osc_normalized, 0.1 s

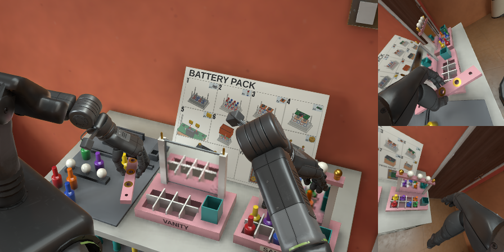R 458 -291 343, -1 0 -100, 96 -26 0, 96, tips 15 -12 123, 21 106 124, 4 106 125, -13 107 122, -28 104 102. L 418 175 145, 0 1 -100, -66 75 0, 23, tips 15 -27 124, 23 -65 126, 6 -65 125, -10 -41 57, -21 -40 52. Camera -201 -626 1039, 59 55 -59, 68 -73 -1

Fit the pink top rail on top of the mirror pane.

[0.001, -0.002, -0.001, 0.000, 0.000, 0.000, -1.00, 0.000, 0.000, 0.000, 0.000, 0.000, 0.000, 0.000, 0.000, 0.000, 0.000, 0.000, 0.000, 0.000, 0.000, 0.000, 0.032, -0.074, 0.089, -0.002, -0.007, 0.113, 0.82, 0.000, 0.000, 0.000, 0.000, 0.000, 0.000, 0.000, 0.000, 0.000, 0.000, 0.000, 0.000, -0.002, -0.005, -0.006]
